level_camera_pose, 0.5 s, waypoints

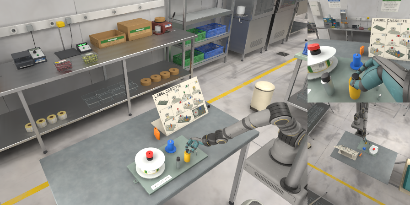R 159 964 945, -60 75 -28, -41 1 91, 7, tips 13 25 104, 13 53 105, 6 37 56. Base. Camera 1062, -2 55 83, 100 4 0
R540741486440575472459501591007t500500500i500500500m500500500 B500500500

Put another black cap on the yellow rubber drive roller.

R540742486440575473459500591000t500505498i501494498 B500500499
